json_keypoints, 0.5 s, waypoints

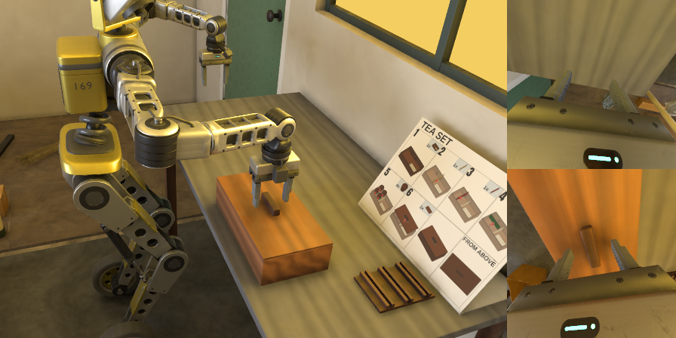R 339 -459 110, 0 0 -100, 100 4 0, 70. L 394 282 117, 0 0 -100, -100 -4 0, 70. Base. Camera -58 -1337 803, 31 79 -53, 94 -32 7
{"right": {"points": [338.5, -459.4, 229.9, 294.0, -460.7, 109.8, 383.6, -456.9, 110.0]}, "left": {"points": [393.7, 282.0, 237.2, 349.2, 280.3, 117.1, 439.1, 284.0, 117.4]}, "base": [0.0, 0.0, 0.000]}

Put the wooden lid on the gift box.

{"right": {"points": [323.1, -460.4, 299.6, 278.7, -461.7, 179.4, 368.3, -457.9, 179.8]}, "left": {"points": [393.6, 282.0, 237.0, 349.1, 280.3, 116.8, 439.1, 284.1, 117.2]}}
